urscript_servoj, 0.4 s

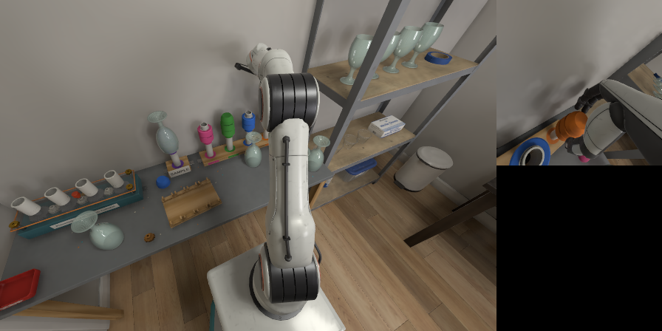R joints 22 32 74 -44 56 39, 727 -334 229, 0 2 -100, 49 -87 -2, 73, tips 21 19 177, 34 112 178, 8 115 178, -14 57 84, -31 58 77. Torso joints 461. Base. Camera 12 122 763, 58 -28 -76, -44 -90 0
servoj([0.3802, 0.5607, 1.2921, -0.7734, 0.9757, 0.6863])
rq_move(119)
set_thumb([0.021, 0.019, 0.177])
set_index([0.034, 0.112, 0.178])
set_middle([0.008, 0.115, 0.178])
set_ring([-0.014, 0.057, 0.084])
set_little([-0.031, 0.058, 0.077])
set_torso([0.461])
set_base([0.000, 0.000, 0.0000])

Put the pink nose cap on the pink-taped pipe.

servoj([0.3874, 0.5357, 1.2563, -0.7629, 1.0357, 0.6217])
set_thumb([0.021, 0.018, 0.177])
set_index([0.034, 0.113, 0.178])
set_middle([0.009, 0.114, 0.178])
set_ring([-0.014, 0.057, 0.090])
set_little([-0.030, 0.055, 0.083])
set_base([0.000, 0.000, -0.0001])
